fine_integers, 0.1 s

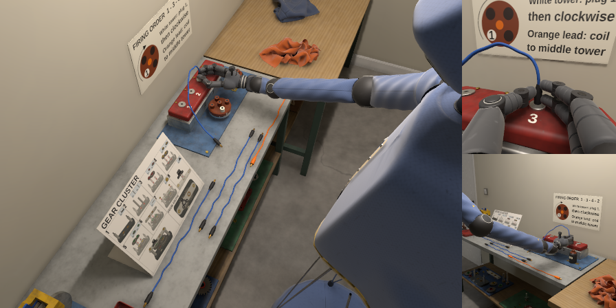R 1084 -258 918, 85 53 2, 53 -85 2, 6, tips 0 -16 175, 15 11 177, -15 14 178. Base. Camera 2 592 2148, 43 -41 -80, -69 -72 -1
108381,-25761,91769,-18877,-5583,-19309,604,0,-1638,17541,1517,1052,17731,-1517,1381,17767,0,0,0

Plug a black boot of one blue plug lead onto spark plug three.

108324,-25718,90487,-18960,-5573,-19231,0,0,728,16380,1517,-701,16890,-1517,-595,16904,-10,2,0
